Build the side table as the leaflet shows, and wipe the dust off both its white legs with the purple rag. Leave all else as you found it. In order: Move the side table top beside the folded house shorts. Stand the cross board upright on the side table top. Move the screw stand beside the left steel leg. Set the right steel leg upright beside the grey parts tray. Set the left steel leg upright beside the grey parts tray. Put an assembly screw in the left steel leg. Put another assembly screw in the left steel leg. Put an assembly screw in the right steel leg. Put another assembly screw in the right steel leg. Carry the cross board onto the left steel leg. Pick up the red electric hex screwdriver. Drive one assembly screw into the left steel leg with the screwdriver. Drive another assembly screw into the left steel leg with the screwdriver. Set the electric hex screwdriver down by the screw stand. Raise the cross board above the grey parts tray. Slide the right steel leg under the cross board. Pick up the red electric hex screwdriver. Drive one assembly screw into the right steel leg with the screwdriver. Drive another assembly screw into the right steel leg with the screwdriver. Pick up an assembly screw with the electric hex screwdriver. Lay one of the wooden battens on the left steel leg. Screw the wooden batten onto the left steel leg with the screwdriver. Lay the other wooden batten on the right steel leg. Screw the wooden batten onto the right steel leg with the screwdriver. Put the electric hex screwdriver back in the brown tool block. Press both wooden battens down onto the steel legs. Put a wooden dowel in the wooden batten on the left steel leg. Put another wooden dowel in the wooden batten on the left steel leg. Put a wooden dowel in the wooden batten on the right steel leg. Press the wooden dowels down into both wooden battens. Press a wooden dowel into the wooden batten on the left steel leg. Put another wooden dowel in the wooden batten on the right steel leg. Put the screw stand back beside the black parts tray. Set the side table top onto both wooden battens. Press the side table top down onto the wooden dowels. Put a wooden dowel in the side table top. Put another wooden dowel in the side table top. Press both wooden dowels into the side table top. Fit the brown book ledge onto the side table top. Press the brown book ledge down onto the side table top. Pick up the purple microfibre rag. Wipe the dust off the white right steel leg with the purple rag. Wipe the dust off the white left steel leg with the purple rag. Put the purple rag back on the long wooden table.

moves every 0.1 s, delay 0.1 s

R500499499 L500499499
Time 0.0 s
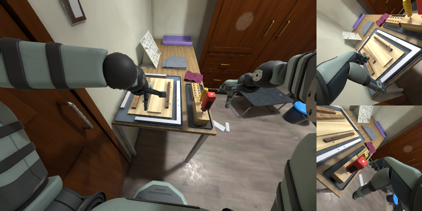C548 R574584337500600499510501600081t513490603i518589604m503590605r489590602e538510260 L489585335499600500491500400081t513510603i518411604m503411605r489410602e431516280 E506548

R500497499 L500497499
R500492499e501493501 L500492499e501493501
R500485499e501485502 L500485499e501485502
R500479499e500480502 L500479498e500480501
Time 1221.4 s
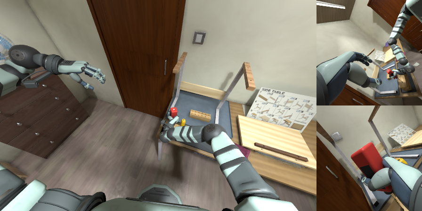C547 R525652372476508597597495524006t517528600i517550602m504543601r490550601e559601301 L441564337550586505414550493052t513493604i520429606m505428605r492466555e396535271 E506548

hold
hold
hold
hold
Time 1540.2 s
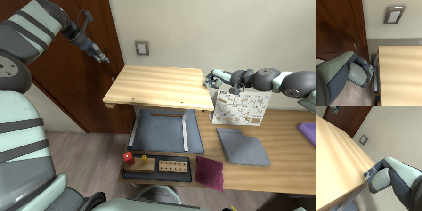C547 R556577351461588526465459584000t518537567i514543605m505537562r492534556e617544256 L441560377563575482532453418000t517463568i514460604m505463562r492466555e427527292 E506548

L513501516518513510500
L514504517518513510500
L516505517518513511500
L516507517518512510500
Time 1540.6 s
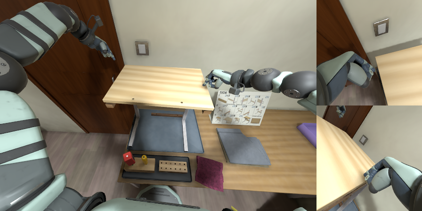C547 R556577352461588526465459584000t518537567i514543605m505537562r492534556e617544256 L447561386545589494516485402000t517463568i514460604m505463562r492466555e428525291 E506548

L516506517518513510500
L515506517518513510500
L516507517518513510500
L516507517518513510500
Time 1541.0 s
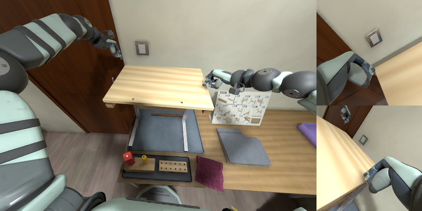C547 R555577352461588526465459584000t518537567i514543605m505537562r492534556e617544256 L452564393533594509499510400000t517463568i514460604m505463562r492466555e427526291 E506548

Ri499504500 L515507518518513510500
L514510518517512509500
L512513517515510508500
L509518515511507505500
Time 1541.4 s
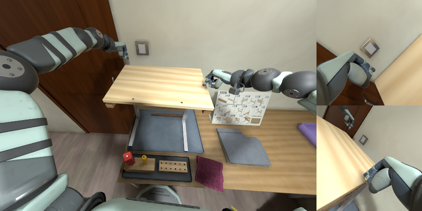C547 R555577352461588526465459584000t518537567i514543605m505537562r492534556e617544256 L458568402523593528478533408000t517463568i514460604m505463562r492466555e428528294 E506548

L506522512506504503500
L502521507
L500516502
L499510500
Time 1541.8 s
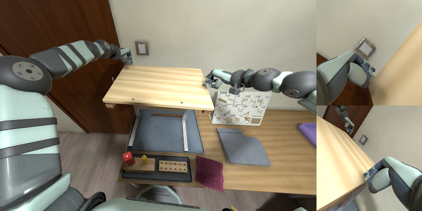C548 R555577351461588526465459584000t518537567i514542605m505537562r492534556e617544256 L460577406520592534471539413000t517463568i514460604m505463562r492466555e429534298 E506548

L500505499
L500502499
hold
hold
hold
